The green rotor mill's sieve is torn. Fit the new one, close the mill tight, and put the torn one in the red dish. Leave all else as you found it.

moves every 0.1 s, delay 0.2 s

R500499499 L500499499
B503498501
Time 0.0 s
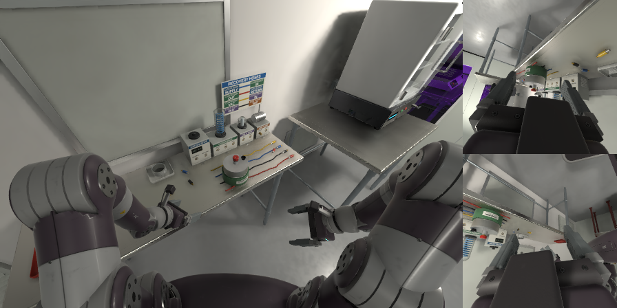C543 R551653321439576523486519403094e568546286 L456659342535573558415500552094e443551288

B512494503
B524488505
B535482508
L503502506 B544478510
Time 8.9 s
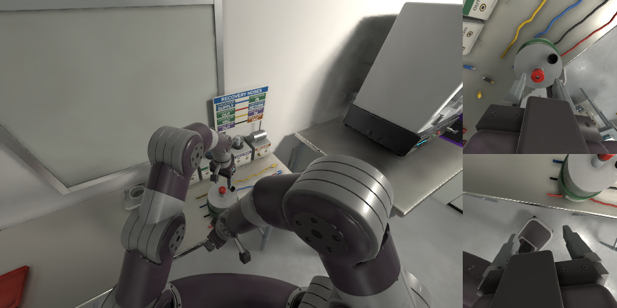C543 R486658315476595522568500573091e527544277 L489658371500600500586500449056e471560317

L498503496500548500500
L498504497500549500500
L498505497501550499500
L499506498501549499500
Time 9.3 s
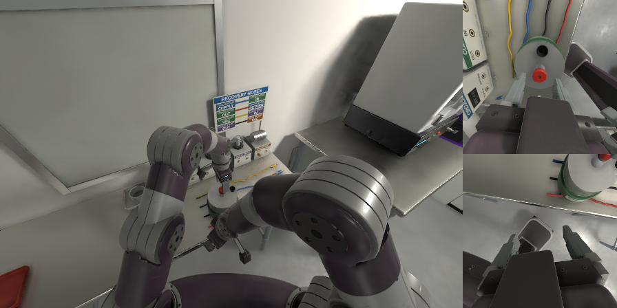C543 R486658315476595522568500573091e527544277 L487660370500600500532500405056e471560317

L499506498500549500500
L500506499500549500500
L500507499501549500500
L500508499501549500500
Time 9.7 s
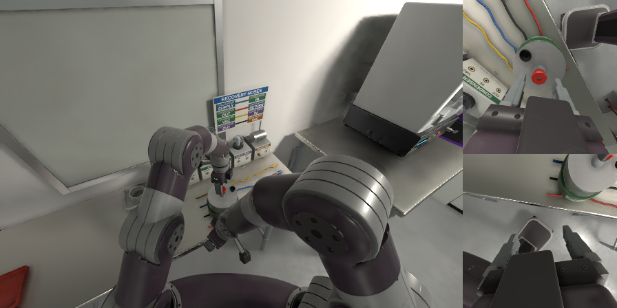C543 R486658315476595522568500573091e527544277 L487663369500600500459500409056e471561318

L500508499501548499500
L500507499501548499500
L500506499501545500500
L500505499500534500500
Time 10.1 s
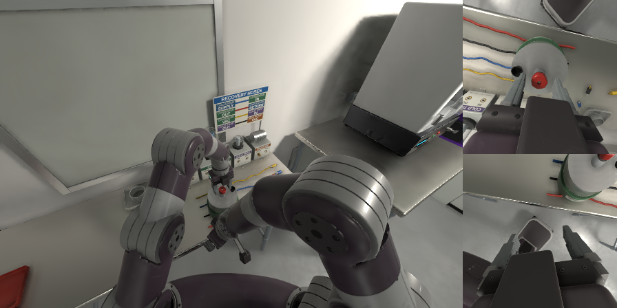C543 R486658315476595522568500573091e527544277 L487666369500600500408500461056e471563319

L500503499500523500500
L500501499500513500500
L500500499500507500500
hold
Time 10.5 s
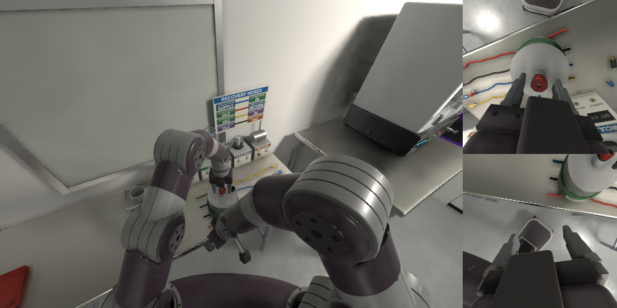C543 R486658315476595522568500573091e527544277 L487669369500600500400500507056e472564320

hold
hold
L500500499501500500486
L501500499501500500460
L501500499500500500460
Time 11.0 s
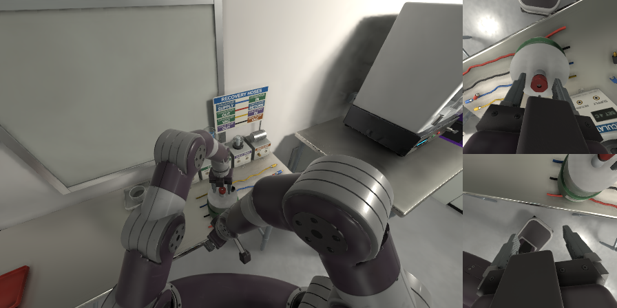C543 R486658315476595522568500573091e527544277 L487669369500600500401500511056e472565321

L500500499500500500490
L500500499500500500490
L500500499500496500490
L500499499500478500500
L500499499500459500500
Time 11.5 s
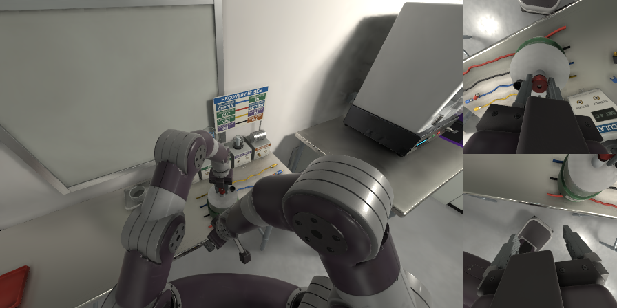C543 R486658315476595522568500573091e527544277 L487669369500600500401500511031e472565321

L500499499500451500500
L500499499500450500500
L500499499499449500500
L500499499499449500500
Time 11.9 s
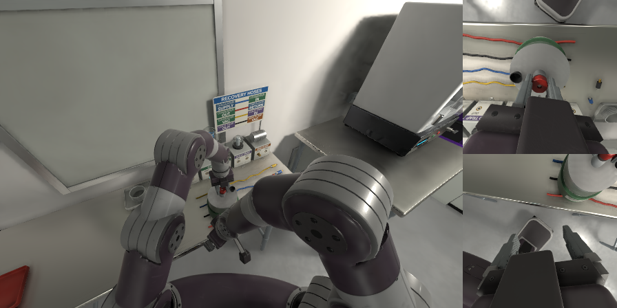C543 R486658315476595522568500573091e527544277 L487669369500600500408500460031e471564320

L499499499500449500500
L499499499500449501500
L499499499499449501500
L499499498499449500500
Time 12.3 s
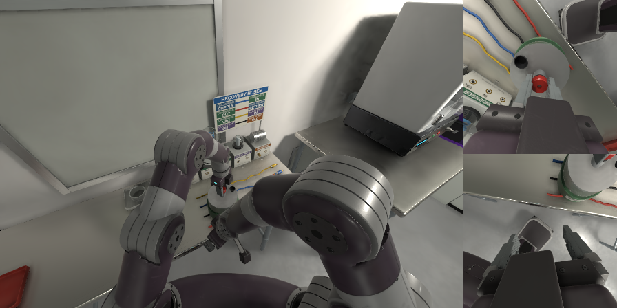C543 R486658315476595522568500573091e527544277 L487669369500600500463501407031e471564320

L499499498499449500500
L499499498499449500500
L499499498499449500500
L499499498498449500500
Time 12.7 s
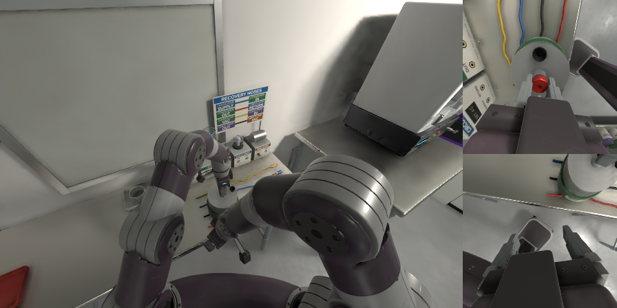C543 R486658315476595522568500573091e527544277 L487669369500600501539501408031e471564320

L499499498498449500500
L500498497499449500500
L500498498499449500500
L500498497499449500500
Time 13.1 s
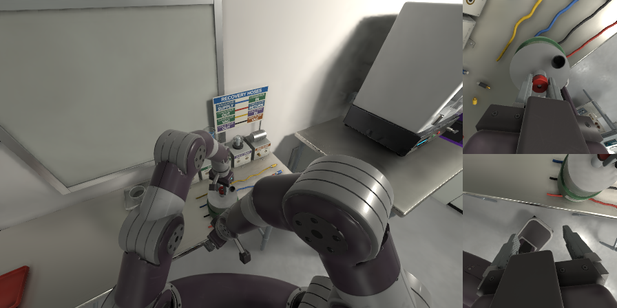C543 R486658315476595522568500573091e527544277 L487669369500600500592500461031e471565320

L500498498500449500500
L500498498500449500500
L500498498499449500500
L500498498499448500500
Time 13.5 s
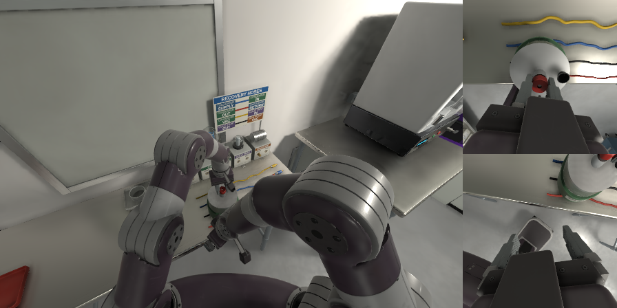C543 R486658315476595522568500573091e527544277 L487669369500600500593500537031e472565320

L500498498500449500500
L500498498500449501500
L500498498499449501500
L500498498499449500500
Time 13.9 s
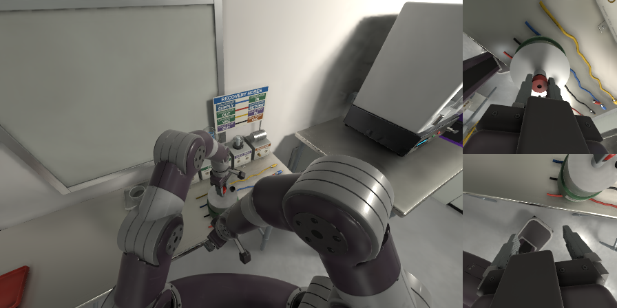C543 R486658315476595522568500573091e527544277 L487669369500600500539500592031e471565320

L500498498500449500500
L500498498499449501500
L500498498499449501500
L500498498499452500500
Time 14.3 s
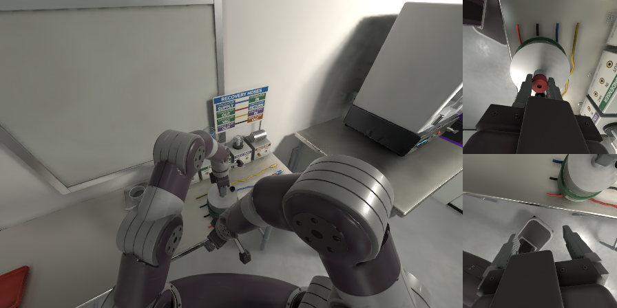C543 R486658315476595522568500573091e527544277 L487669369501600500463500593031e471565320

L501498499500471500500
hold
L500498499500499500500
hold
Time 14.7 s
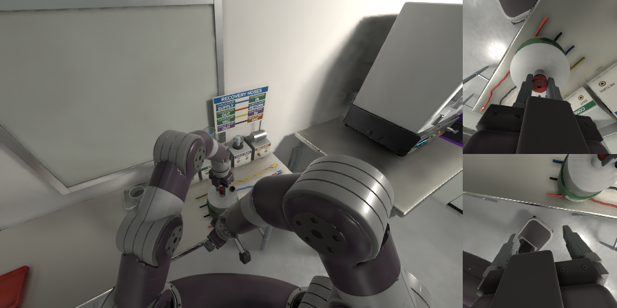C543 R486658315476595522568500573091e527544277 L487669369500600500415500553030e471565320

L500498499500500500513
hold
hold
hold
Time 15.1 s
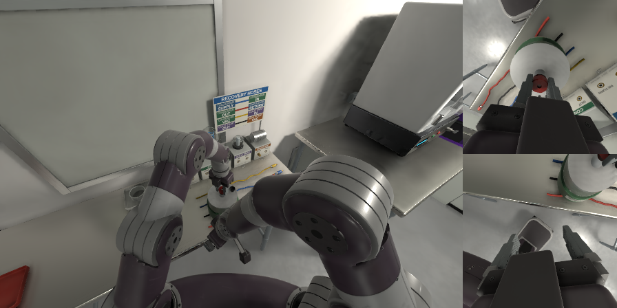C543 R486658315476595522568500573091e527544277 L487669369500600500415500552042e471565320

L500499499500504500500
L500499499500523500500
L500499498500543500500
L500500498500553500500
